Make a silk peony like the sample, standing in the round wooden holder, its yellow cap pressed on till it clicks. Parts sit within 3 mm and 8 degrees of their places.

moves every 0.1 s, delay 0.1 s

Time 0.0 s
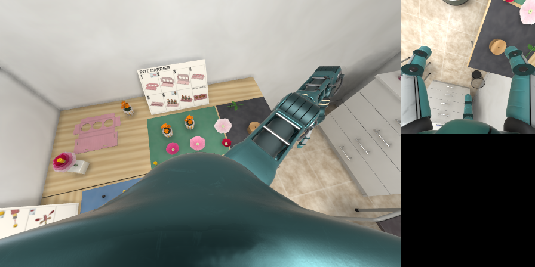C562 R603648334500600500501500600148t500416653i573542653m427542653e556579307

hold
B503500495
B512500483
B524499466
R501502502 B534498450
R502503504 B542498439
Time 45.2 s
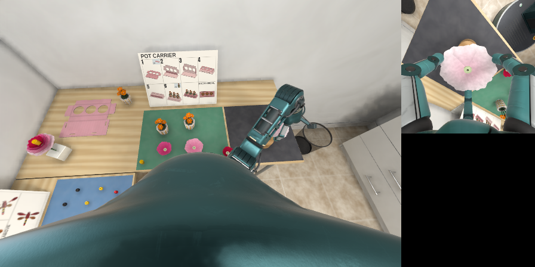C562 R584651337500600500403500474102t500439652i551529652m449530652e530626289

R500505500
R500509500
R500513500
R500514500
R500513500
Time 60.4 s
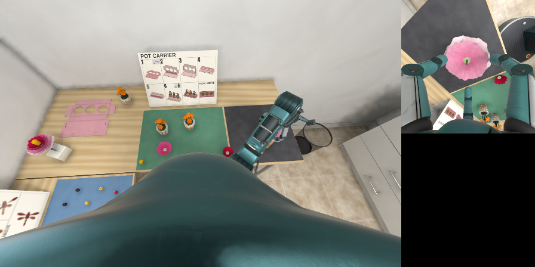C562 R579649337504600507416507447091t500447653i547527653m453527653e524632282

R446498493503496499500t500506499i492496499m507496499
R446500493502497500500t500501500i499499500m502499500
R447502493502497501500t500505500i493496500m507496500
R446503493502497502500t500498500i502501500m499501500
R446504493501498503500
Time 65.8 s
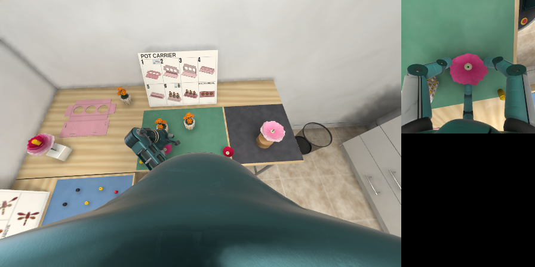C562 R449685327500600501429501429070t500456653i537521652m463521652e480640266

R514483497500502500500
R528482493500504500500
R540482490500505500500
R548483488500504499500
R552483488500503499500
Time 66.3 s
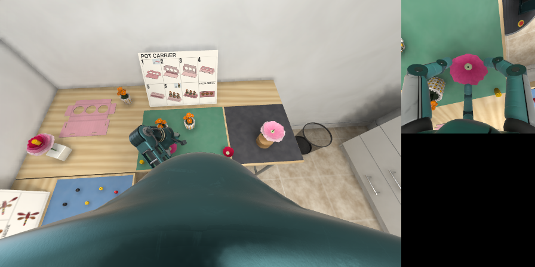C562 R462676324499600501425500433070t500456653i537521652m463521652e488643261

R552483490500502500500
R551482492499502500500
R551482495499503499500
R552482498500503499500
R552481501500502499500
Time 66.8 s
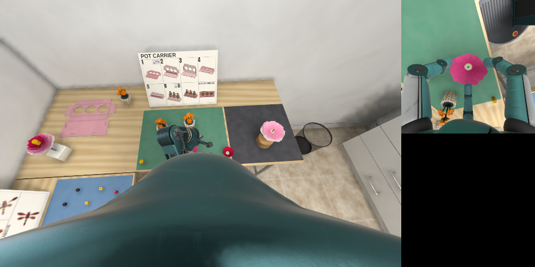C562 R490666319499600501422500437069t500456653i537521652m463521652e495644254

R552481504500502499500
R551481507500502499500
R551482511500502499500
R551483513500502499500
R551483515500503499500
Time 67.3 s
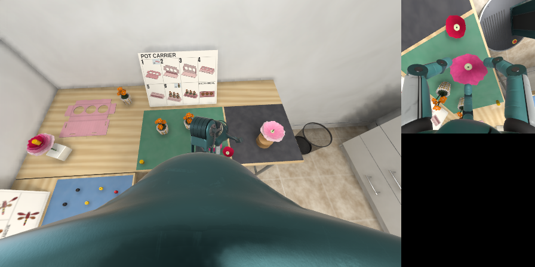C562 R520655322499600501420500440069t500456653i537521652m463521652e499642264

R551484516t500503499i498498500m502498500
R551485517500502499500
R551485518500502499500
R550486519501502499500
R550487519501502499500
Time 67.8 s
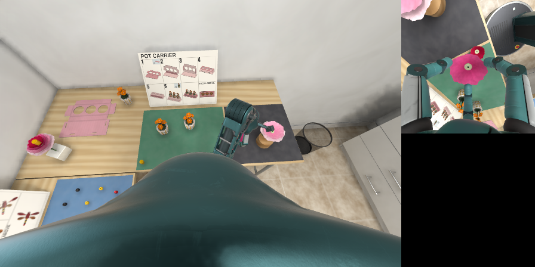C562 R548647331499600501418500443070t500457652i537522652m463521652e512636280

R550488519500503499500
R549489520500503499500
R544491518501503499500
R537494515501503499500
R526497511501503499500
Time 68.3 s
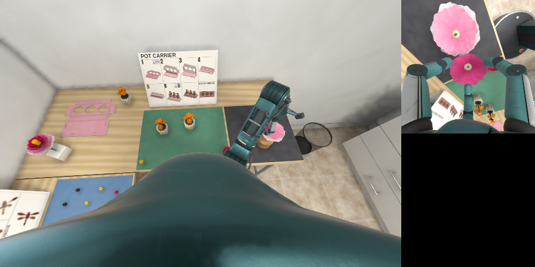C562 R571642340500600501415500447070t500457652i537522652m463521652e527626290

R515500507500503499500
R506501503
R502500501
R500500500501500500500
hold
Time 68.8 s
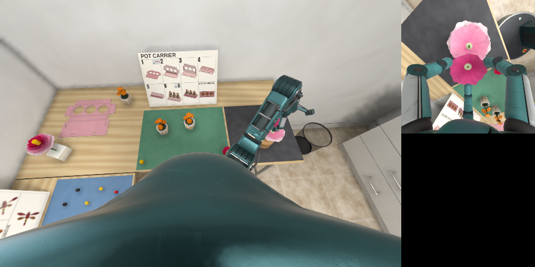C562 R577642342500600501413501450069t500457652i537521652m463521652e530625292

hold
R504500497
R510501493
R515504490
R517508488
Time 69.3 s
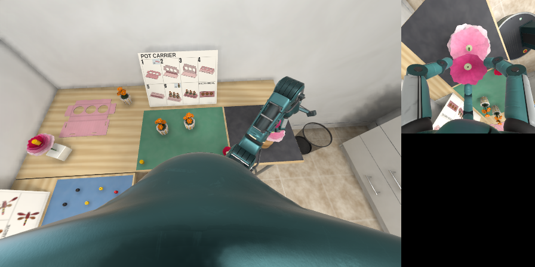C562 R580642340500600501413501450069t500457652i537521652m463521652e531625290

R513511491
R506511496
R501509499
R499507500
R500505500
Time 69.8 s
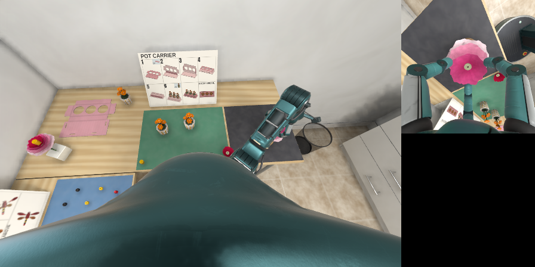C562 R584648337500600501413500450069t500457652i537521652m463521652e531626287

R500505500
R500508500
R500510500
R500509500
R500506500
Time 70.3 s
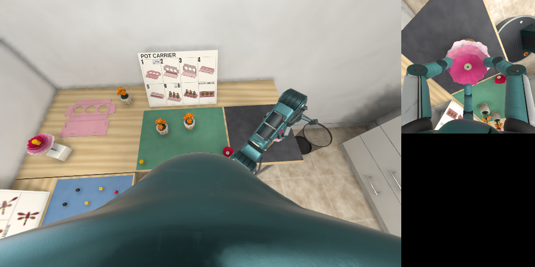C562 R584652337500600501413501450069t500457652i537521652m463521652e530628286

R500503500
hold
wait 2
Rt500501500i498499500m501499500
Rt500499500i499500500m500500501
Ri501501500m499501500
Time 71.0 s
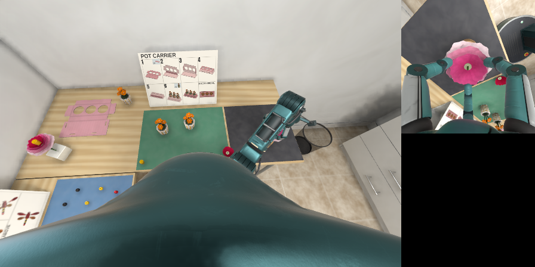C562 R584653337500600501413501450070t500457652i537521652m463521652e530628286

Rt500498500i502501500m499501500
Rt500498500i503501500m498501499
Rt500497500i503502500m497501500
Rt500496500i504503500m496503500
hold
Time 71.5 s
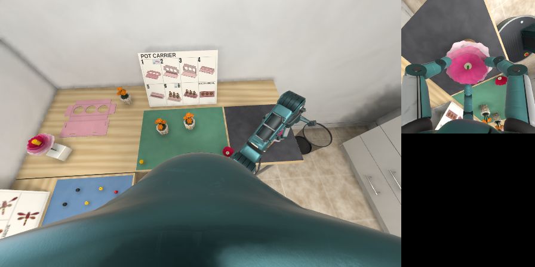C562 R584653337500600501413501450076t500453652i540523652m460523652e530628286

hold
Rt500499500
R500499500
R500498500
hold
hold
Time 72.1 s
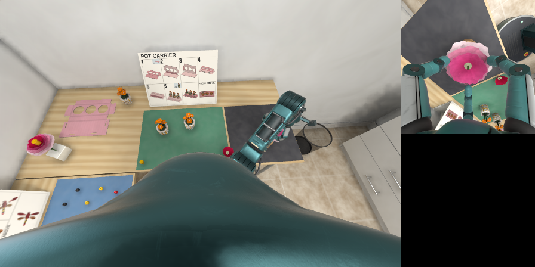C562 R584652337500600501413501450082t500451652i543525652m457525652e530628286

hold
R500493500t500505500i496498500m504497500
R497487500
R487483501t500505500i496498500
R473484501t500501500i499499500
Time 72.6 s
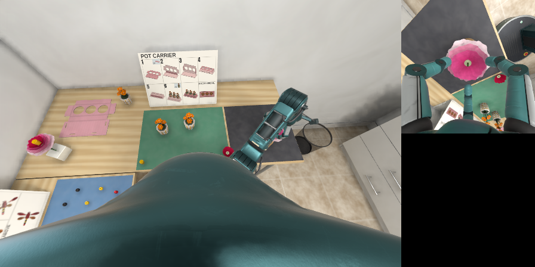C562 R582648338500600501413501450074t500455652i539523652m461523653e530627287

R458491499t500506499i491495498m509495498
R448501496499500500500t500502500i498499500m502499500
R445509492t500506500i493496499m507496499
R446515488t500499501i502501501m498501501
R450522484
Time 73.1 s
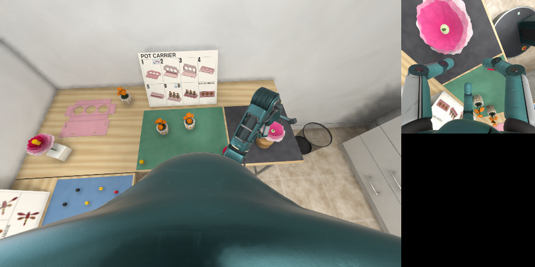C562 R556649335501600501413501450061t500461652i534519652m467519652e516635282

R453527482
R458532480499500501500m498501500
R464536479t500499500
R472538481
R480535486
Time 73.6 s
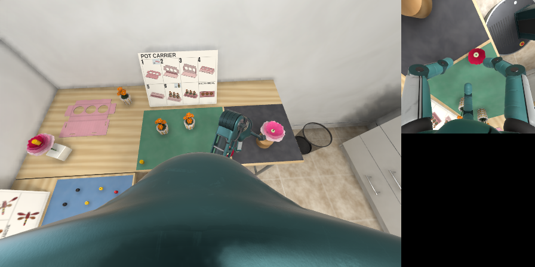C562 R535666325501600500413501450068t500458653i536521652m464521652e501643262

R488528491
R495518495
R499509498
hold
R500500500
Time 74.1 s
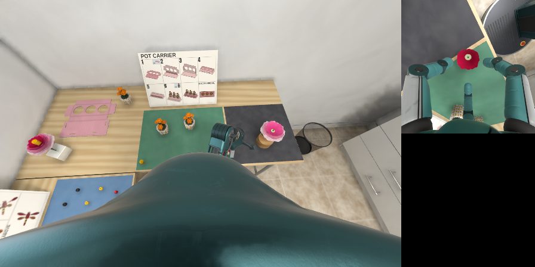C562 R532675322500600500413500450068t500458653i536521652m464521652e498644255

hold
R500501500
R503506498
R505512497
R504518497
R501520499t500501500i499500500
R500516500t500503499i496498499m504498499
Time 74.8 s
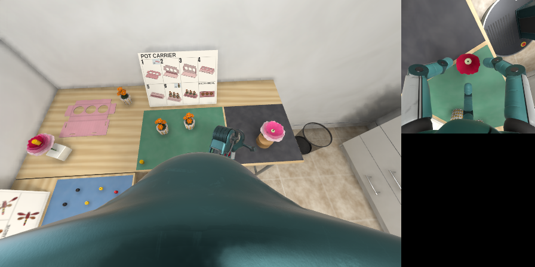C562 R533681321500600500413500450068t500458653i536521652m464521652e498644253

R500510500t500501500i499499500m501499500
R500505500
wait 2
Rt500502500i499500500m501499500
Rt500503499i496498499m504498499
Rt500502500i498499500m502499500
